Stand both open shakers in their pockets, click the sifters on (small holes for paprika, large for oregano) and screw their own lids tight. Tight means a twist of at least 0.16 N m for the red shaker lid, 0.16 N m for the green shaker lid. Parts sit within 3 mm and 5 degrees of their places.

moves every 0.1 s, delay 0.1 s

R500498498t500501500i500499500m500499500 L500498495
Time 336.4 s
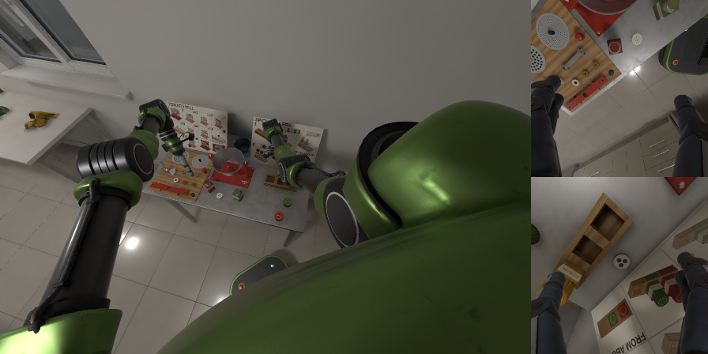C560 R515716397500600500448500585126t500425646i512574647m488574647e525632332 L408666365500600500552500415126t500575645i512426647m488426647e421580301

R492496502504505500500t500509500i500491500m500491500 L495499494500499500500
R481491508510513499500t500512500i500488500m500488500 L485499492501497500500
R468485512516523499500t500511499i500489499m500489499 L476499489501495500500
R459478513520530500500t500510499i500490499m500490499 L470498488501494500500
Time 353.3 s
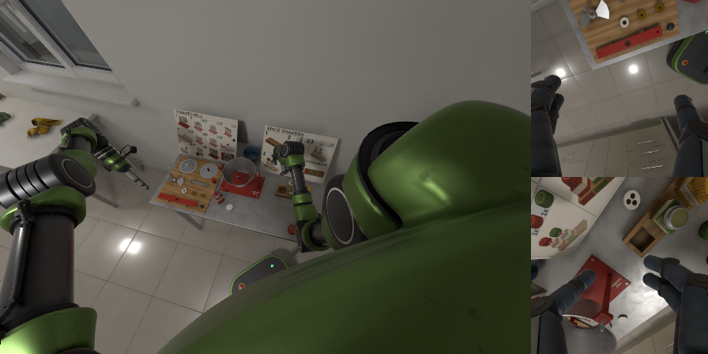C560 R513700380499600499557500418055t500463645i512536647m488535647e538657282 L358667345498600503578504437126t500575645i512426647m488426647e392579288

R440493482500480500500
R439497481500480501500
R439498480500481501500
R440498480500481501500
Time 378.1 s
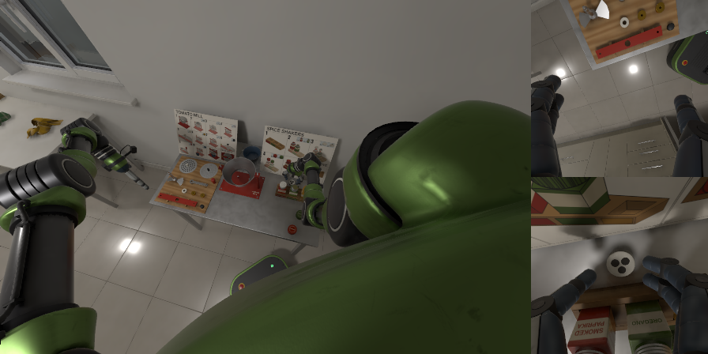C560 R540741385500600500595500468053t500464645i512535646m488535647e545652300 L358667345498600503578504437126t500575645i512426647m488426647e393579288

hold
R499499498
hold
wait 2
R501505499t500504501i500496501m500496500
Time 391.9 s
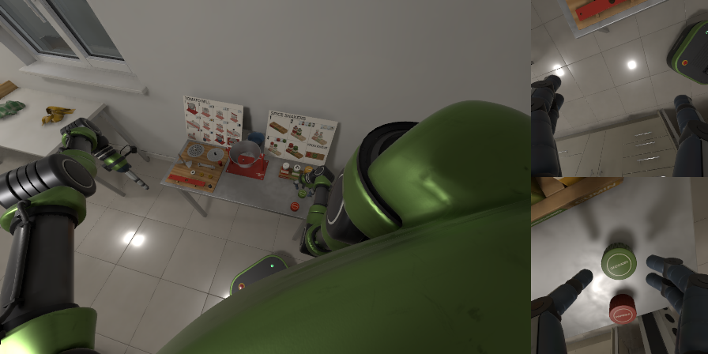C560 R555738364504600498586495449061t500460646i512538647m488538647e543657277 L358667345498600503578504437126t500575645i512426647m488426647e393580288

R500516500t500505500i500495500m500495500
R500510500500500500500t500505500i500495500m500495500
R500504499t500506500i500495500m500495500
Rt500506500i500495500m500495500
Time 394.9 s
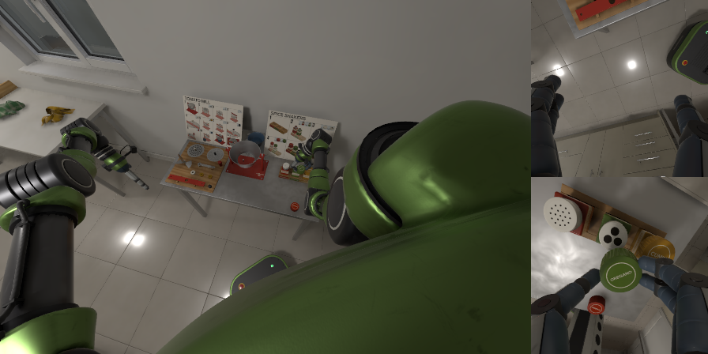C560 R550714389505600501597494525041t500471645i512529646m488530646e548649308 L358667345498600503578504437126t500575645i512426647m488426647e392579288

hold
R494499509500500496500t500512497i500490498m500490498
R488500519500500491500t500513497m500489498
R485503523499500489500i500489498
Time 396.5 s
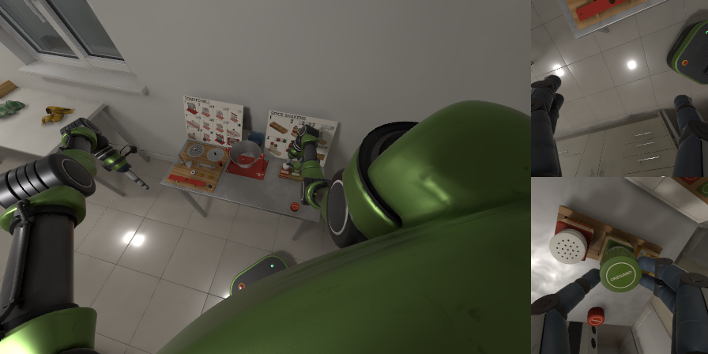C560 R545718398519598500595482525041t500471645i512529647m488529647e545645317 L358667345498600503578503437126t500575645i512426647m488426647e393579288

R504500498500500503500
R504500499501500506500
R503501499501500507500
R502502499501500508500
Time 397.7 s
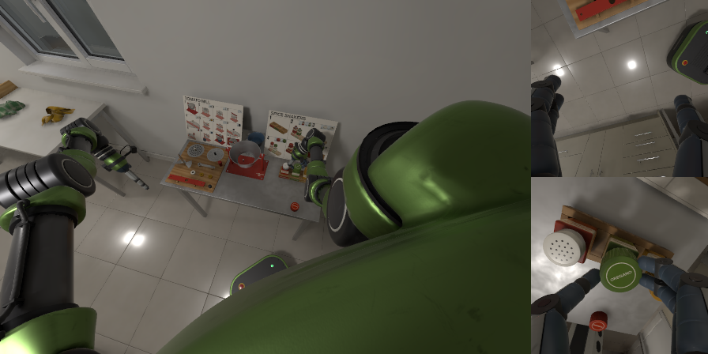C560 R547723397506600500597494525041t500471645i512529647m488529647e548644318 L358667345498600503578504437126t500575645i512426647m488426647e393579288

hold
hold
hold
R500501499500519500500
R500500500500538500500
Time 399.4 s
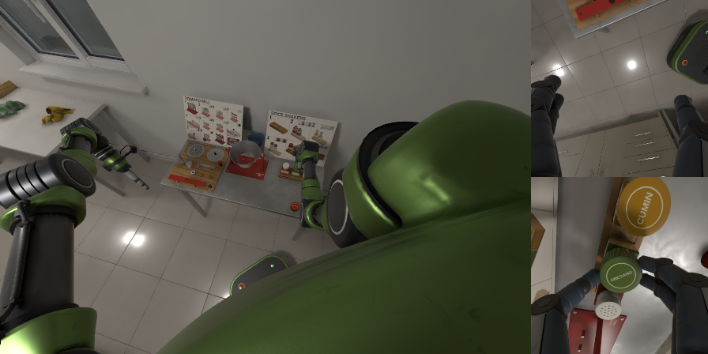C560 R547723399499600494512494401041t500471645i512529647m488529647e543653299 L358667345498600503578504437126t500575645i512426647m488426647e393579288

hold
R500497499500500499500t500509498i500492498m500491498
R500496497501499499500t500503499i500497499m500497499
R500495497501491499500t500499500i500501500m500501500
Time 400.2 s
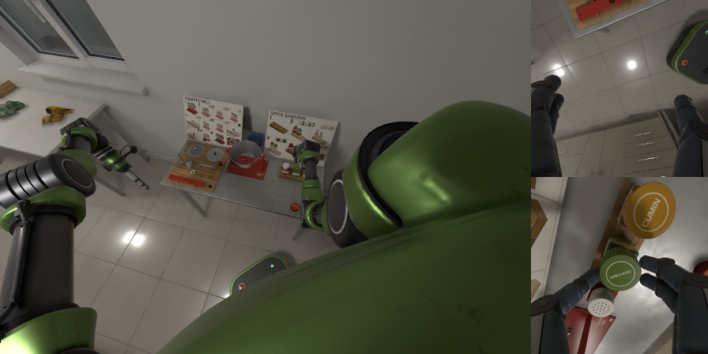C560 R547722398502600494534494406046t500468645i512531647m488532647e544653299 L358667345498600503578503437126t500575645i512426647m488426647e393579288

R499499499501435501500
R499499500500434501500
R500498499500435501500
R500498498500435501500
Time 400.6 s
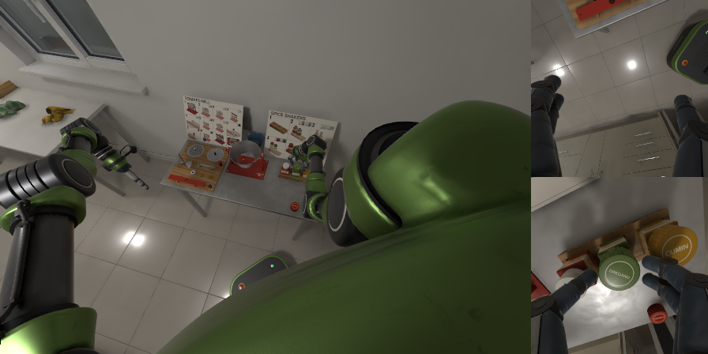C560 R547722398506600498591494458052t500464645i512534647m488534647e546649307 L358667345498600503578504437126t500575645i512426647m488426647e392579288

R500498498500435501500
R500498498499435500500
R500498498499435500500
R500498497499435500500
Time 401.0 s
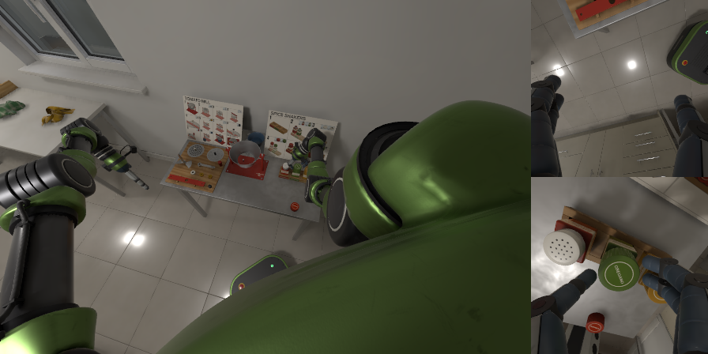C560 R547722398505600503593494537053t500464645i512534647m488534647e548643320 L358667345497600503578504437126t500575645i512426647m488426647e392579288

R500498497499435500500
R501499498500435499500
R501498498500435499500
R501498498500435499500
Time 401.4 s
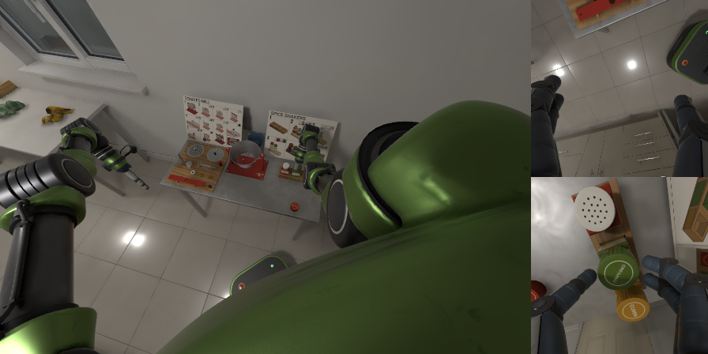C560 R547722398501600506536494593053t500464645i512534647m488534647e546636329 L358667345497600502578504437126t500575645i512426647m488426647e392579288

R500498498500435499500
R500499498500435499500
R501499499500435499500
R501499499500435499500
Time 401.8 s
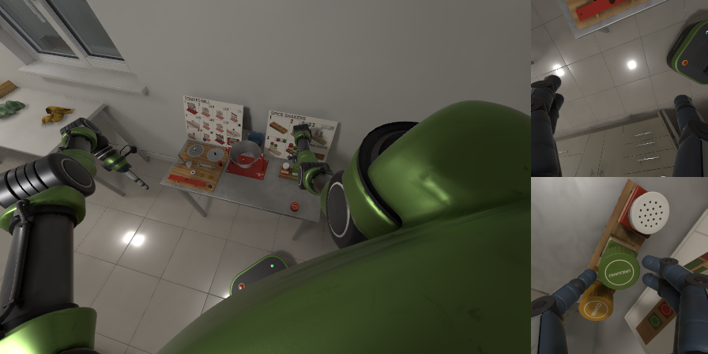C560 R548722398497600505457494590053t500464645i512534647m488534647e541637328 L358667345498600503578504437126t500575645i512426647m488426647e393579288

R501499499500435499500
R500499499501434499500
R500499499501434499500
R500499499501435499500
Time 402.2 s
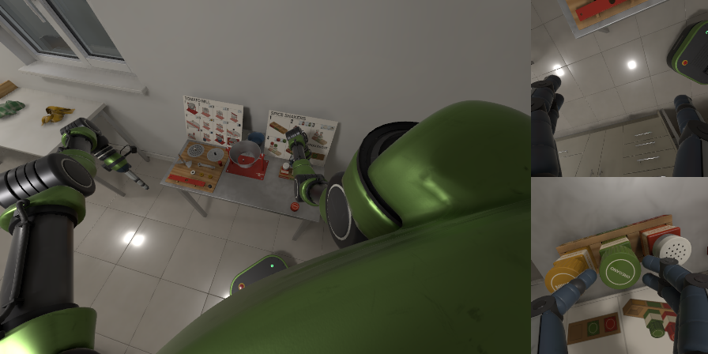C560 R548722398494600501402494520053t500464645i512534647m488535647e538646315 L358667345498600503578504437126t500575645i512426647m488426647e393579288

R500499499501435499500
R500499500501435500500
R499499500502435500500
R499499500502436501500
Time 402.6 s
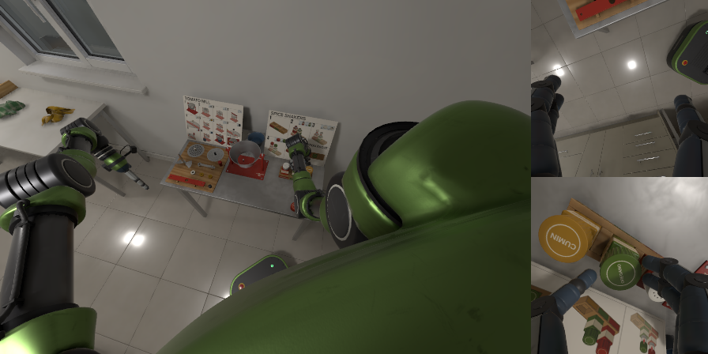C560 R548722398495600496413494451053t500464645i512534647m488535647e539650306 L358667345498600503578504437126t500575645i512426647m488426647e393579288

R500499499502440501500
R500499500502458500500
R501500500502479500500
hold
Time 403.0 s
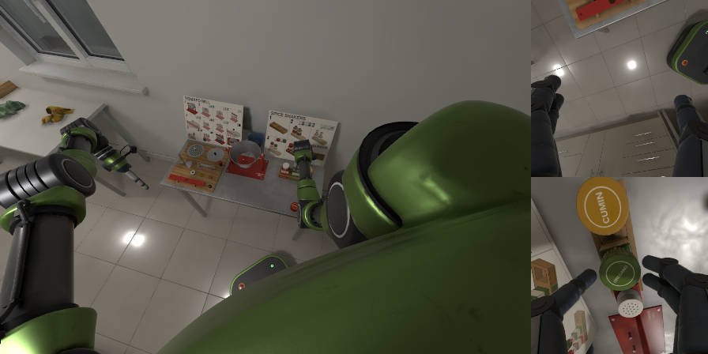C560 R548722398499600494468494406053t500464645i512534647m488535647e541653298 L358667345498600503578504437126t500575645i512426647m488426647e392579288

R500500499
R500500499500500501500
hold
R500499499
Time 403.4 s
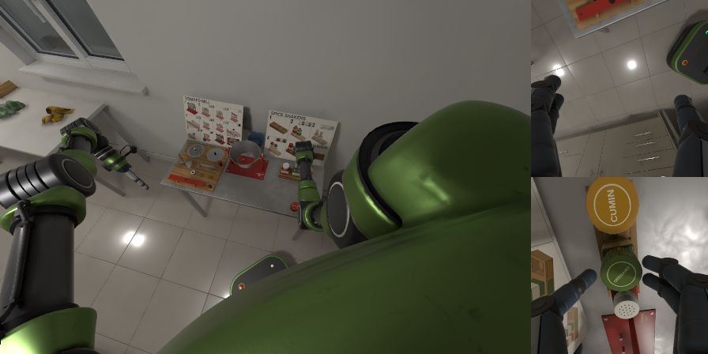C560 R548722398499600495473495404053t500464645i512534647m488535647e541653298 L358667345498600503578503437126t500575645i512426647m488426647e393579288

Rt500503500i500497500m500497500
Rt500505500i500495500m500495500
R500501499t500505500i500495500m500495500
Rt500505500i500495500m500495500
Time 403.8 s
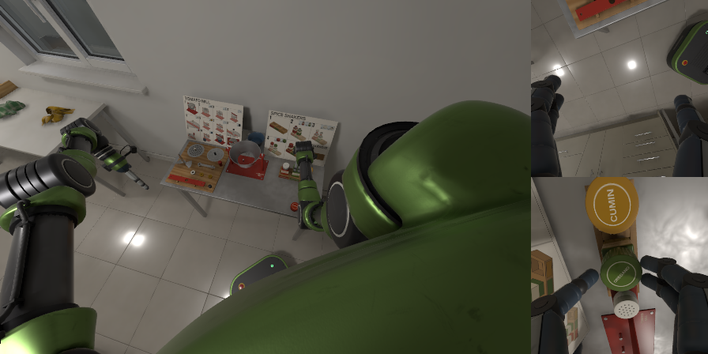C560 R547722398498600495473495404047t500467645i512531647m488532647e541653298 L358667345498600503578504437126t500575645i512426647m488426647e392579288

R500501499t500505500i500499500m500499500
R500500499500503500500t500502500i500498500m500498500
R501500499500509500500t500507499i500494499m500494499
R501501498500526500500t500511497i500489498m500489498
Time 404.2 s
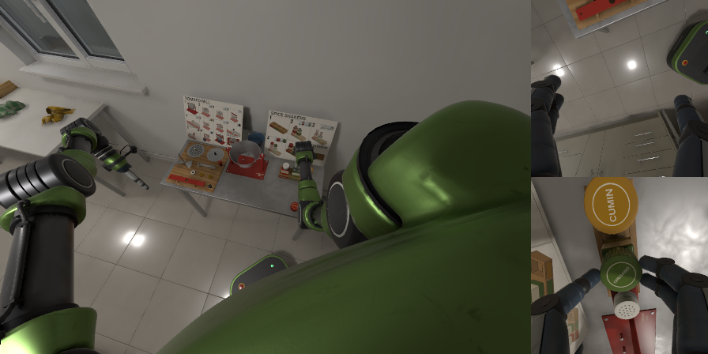C560 R547723398498600495469495405043t500470646i512530647m488531647e541653299 L358667345498600503578504437126t500575645i512426647m488426647e393579288

R501501498500544500500t500513496i500489497m500489497
R500500498500556500500t500514496i500488497m500488497
R501500499500561499500
R500500499500562499500i500489498
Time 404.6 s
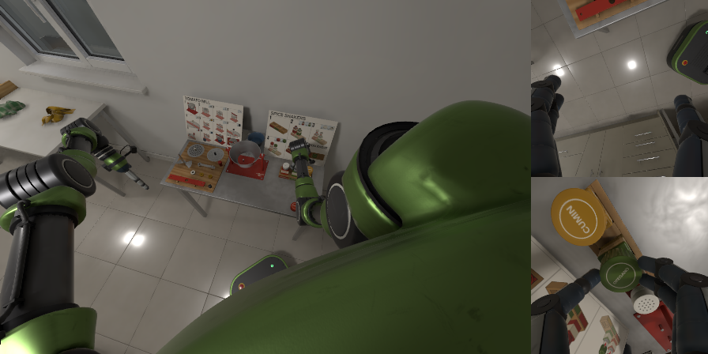C560 R548723398495600496426494433041t500471645i512529646m488529646e540652302 L358667345498600503578504437126t500575645i512426647m488426647e393579288

R501500499500563499500
R500500498499563499500
R500500498499563500500
R500500499499562500500
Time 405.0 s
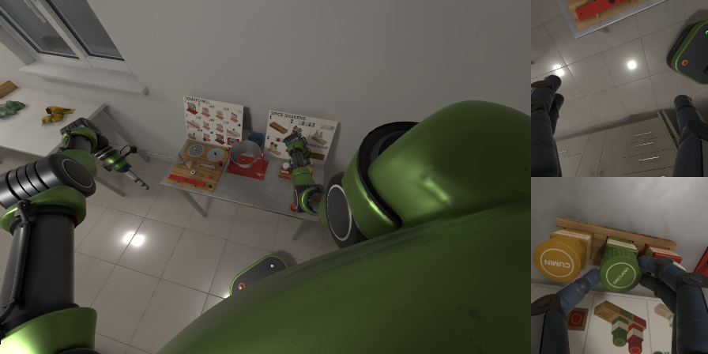C560 R548723398494600501400494504041t500471645i512529646m488529646e538648312 L358667345498600503578504437126t500575645i512426647m488426647e393579288

R500500499499562500500
R500500498499562500500
R500500498499562500500
R500500498499563501500
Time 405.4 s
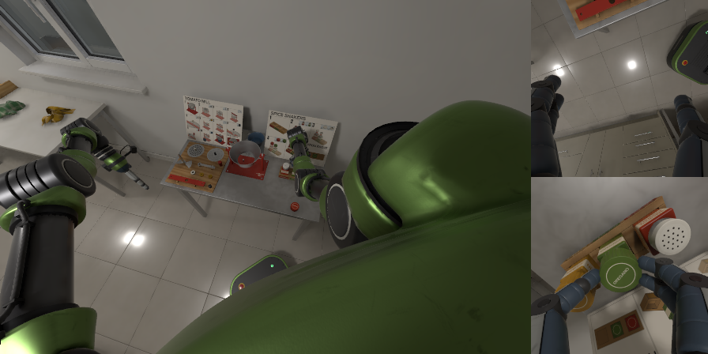C560 R548723398496600505431494573041t500471645i512529646m488529646e539641324 L358667345498600503578504437126t500575645i512426647m488426647e393579288

R499500498499563501500
R500500498499563501500
R500500498499562501500
R500500498500562501500
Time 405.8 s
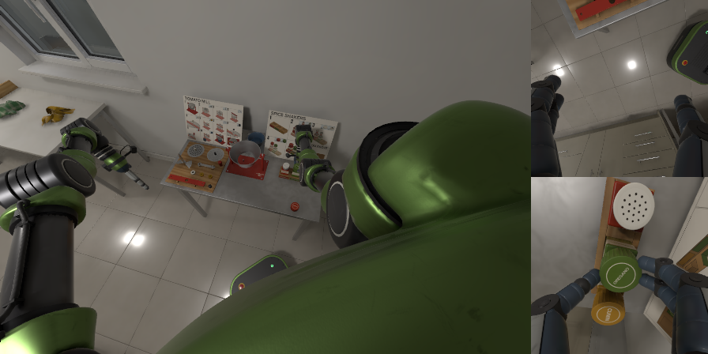C560 R547723398501600506512494599041t500471645i512529646m488529646e544635331 L358667345498600503578504437126t500575645i512426647m488426647e393579288

R499500499500562501500
R499501499500563501500
R500501499500563501500
R500501499501563501500
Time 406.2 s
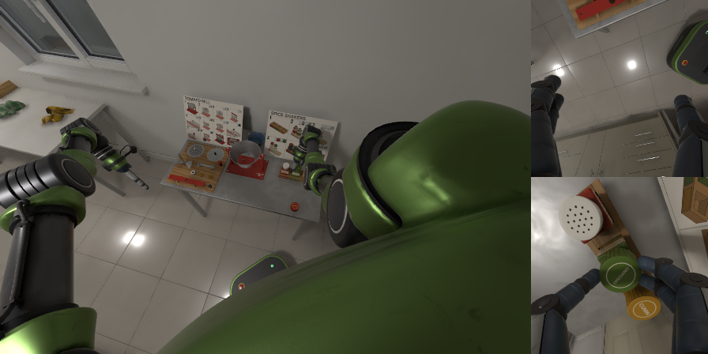C560 R547723398505600503578494562041t500471645i512529646m488529646e548639325 L358667345498600503578504437126t500575645i512426647m488426647e393579288

R500500499501562501500
R500500499501562501500
R500500499501563501500
R500500499501563501500
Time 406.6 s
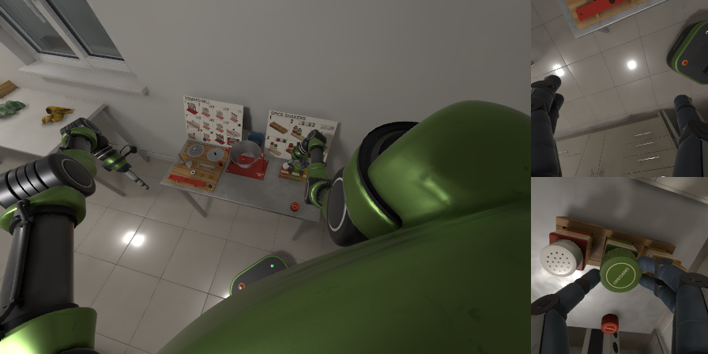C560 R547723398506600498599494490041t500471645i512529646m488529646e548646314 L358667345498600503578504437126t500575645i512426647m488426647e393579288

R500500499501563501500
R500500499501562500500
R500500499502562500500
R500500499502561500500
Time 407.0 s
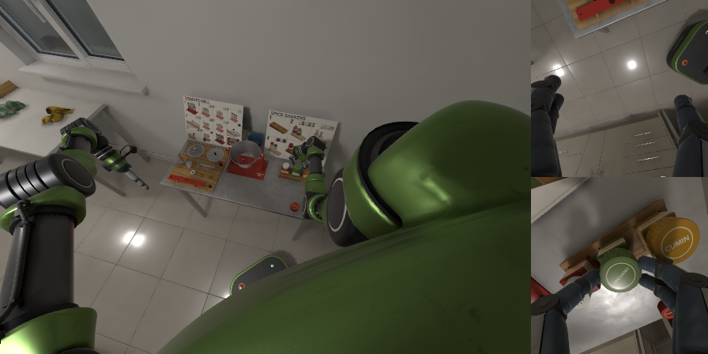C560 R547723398504600495571493430041t500471645i512529647m488529646e546650305 L358667345498600503578504437126t500575645i512426647m488426647e392579288

R500500499502559500500
R500500500502543500500
R500500500502523500500
hold
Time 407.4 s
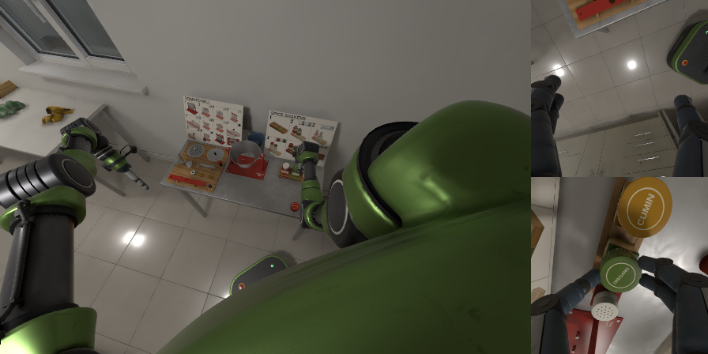C560 R547723398500600495513495401041t500471645i512529646m488529646e543653298 L358667345498600503578504437126t500575645i512426647m488426647e393579288

hold
hold
R500498499t500511497i500491498m500490498
R500496499500498500500t500505499i500496499m500496499
R500495499500490500500t500499500i500501500m500501500
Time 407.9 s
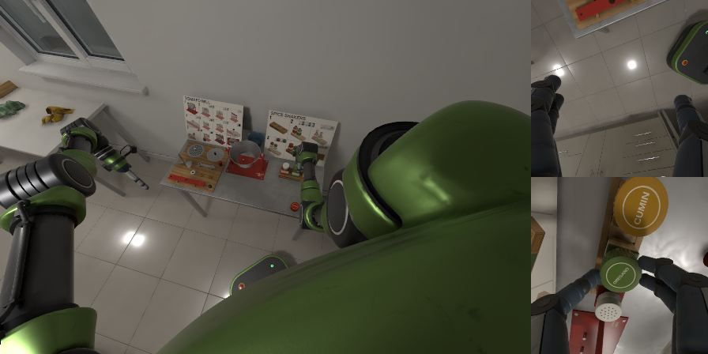C560 R547723398500600495511495401041t500471645i512529647m488529646e543653298 L358667345498600503578504437126t500575645i512426647m488426647e393579288

R500494500500479500500t500498500i500502500m500502500
R500495499500462500500t500497500i500503500m500503500
R500497498500448500500t500497500i500504500m500504500
R499498498500438500500t500497500m500503500
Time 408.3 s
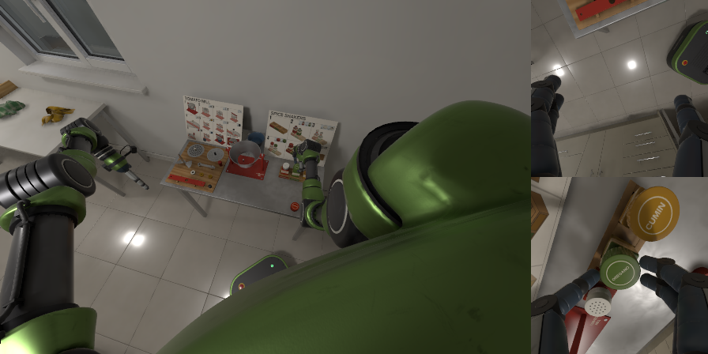C560 R547722398503600495550494414048t500467645i512532647m488533646e544652300 L358667345498600503578504437126t500575645i512426647m488426647e393579288

R499499499501435501500
R499499500501434501500
R500499499500434501500t500499500
R500498498500435501500
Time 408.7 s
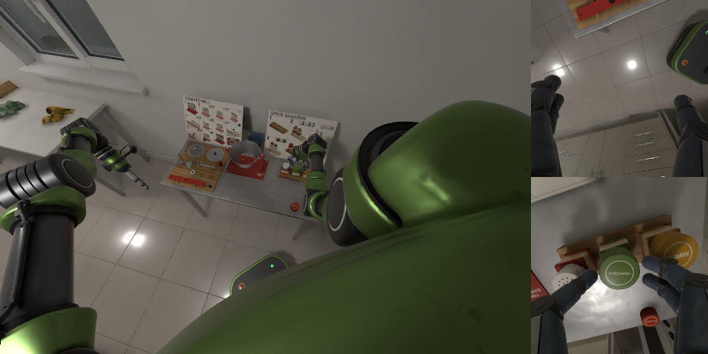C560 R547722398506600499595494468051t500465645i512534647m488534646e546649307 L358667345498600503578504437126t500575645i512426647m488426647e392579288

R500498498500435500500
R500498497499435500500
R500499497499434500500
R501498498499434500500
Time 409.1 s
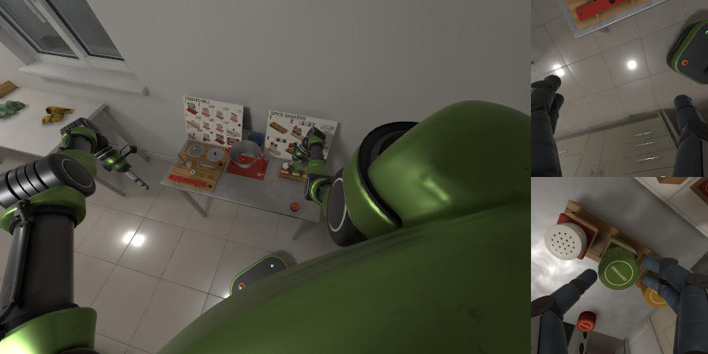C560 R547722398504600504582494556052t500465645i512534647m488534646e548641323 L358667345497600503578504437126t500575645i512426647m488426647e392579288

R500498498499434500500
R501498498499435499500
R501498497500435499500
R501498498500435499500
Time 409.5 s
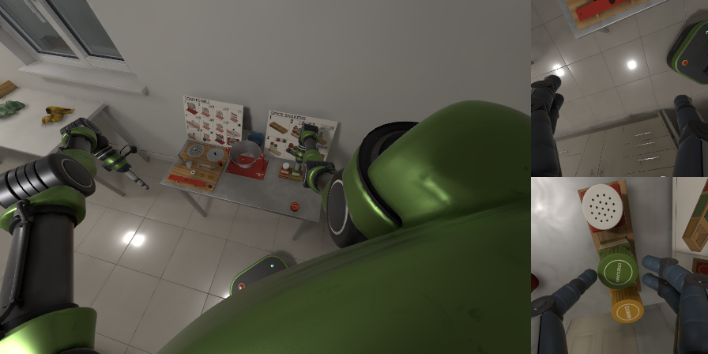C560 R548722398500600506515494599052t500465645i512534647m488534646e545636330 L358667345497600502578504437126t500575645i512426647m488426647e392579288

R500499497500434499500t500499500
R500499498500434499500
R501499499500434499500
R501499499500435499500
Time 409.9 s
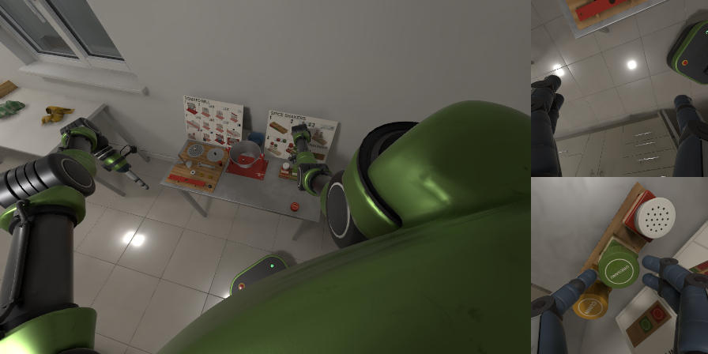C560 R548722398496600505446494584053t500464645i512534647m488534646e541638328 L358667345498600503578504437126t500575645i512426647m488426647e393579288

R501499499501435499500
R500499499501434499500
R500499499501434499500
R500499499501434499500
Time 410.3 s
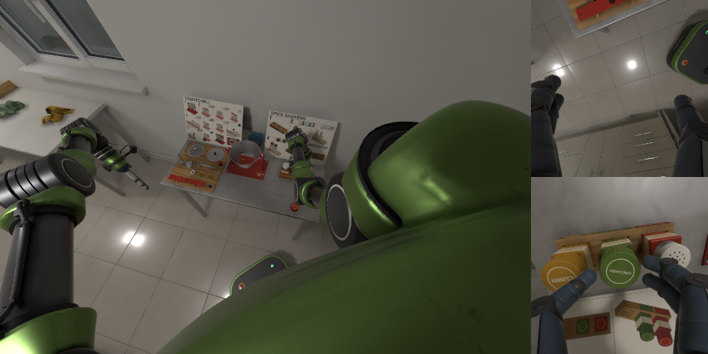C560 R548722398494600500402494517053t500464645i512534647m488534646e538644317 L358667345498600503578504437126t500575645i512426647m488426647e393579288

R500499499501435499500
R500499500502435500500
R500499500502435500500
R500499500502437501500
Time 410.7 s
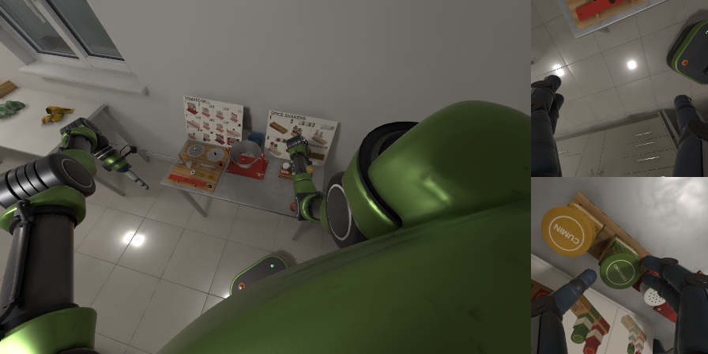C560 R548722398496600495420494440053t500464645i512534647m488534646e539650305 L358667345498600503578504437126t500575645i512426647m488426647e393579288

R500499500502440501500
R500500500502457500500
R500502500502477500500
hold
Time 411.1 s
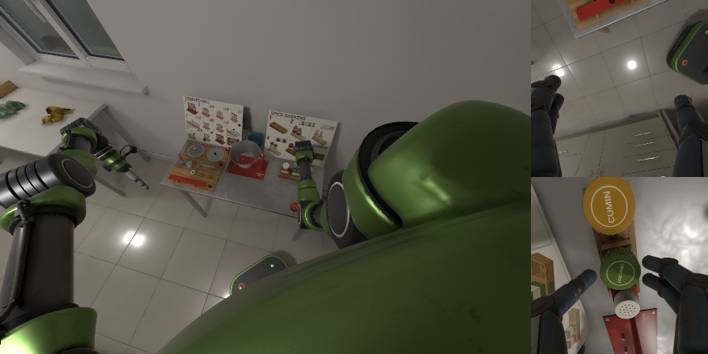C560 R548722398499600495474495404053t500464645i512534647m488534646e541653298 L358667345498600503578504437126t500575645i512426647m488426647e392579288

R500502499
hold
hold
hold
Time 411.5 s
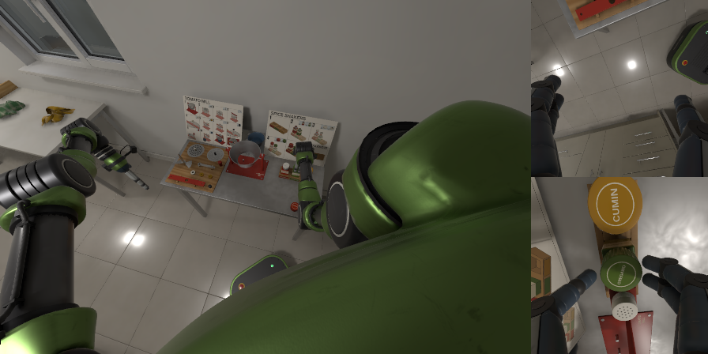C560 R548723398499600495477495403053t500464645i512534647m488534646e541653298 L358667345498600503578504437126t500575645i512426647m488426647e393579288

Rt500502500i500498500m500498500
R500500499t500505500i500495500m500495500
R500501499
R500501499500501500500t500504500i500495500m500495500
R500500499500504500500t500504500i500495500m500499500
R500500499500510500500t500501500i500499500m500499500
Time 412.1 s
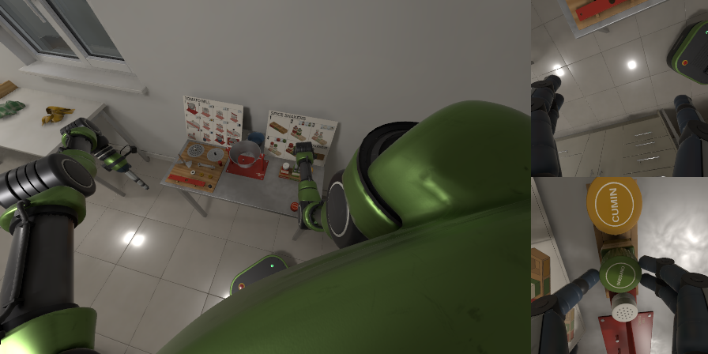C560 R548723398499600495476495403044t500469645i512530647m488530646e541653298 L358667345498600503578504437126t500575645i512426647m488426647e393579288

R500500499500527500500t500506499i500495499m500495499
R501500499500544500500t500511497i500492498m500491498
R501499499500556500500t500513497i500490498m500490498
R501499499500561500500t500513497i500489498m500489498
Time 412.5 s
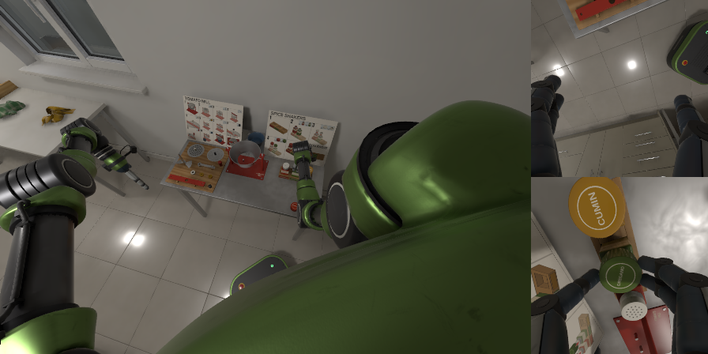C560 R547724398496600495442494419041t500471645i512529646m488530646e540652301 L358667345497600503578504437126t500575645i512426647m488426647e392579288

R501499499500563499500
R501499499500563499500t500512497
R500499498500563499500
R500499498499563499500
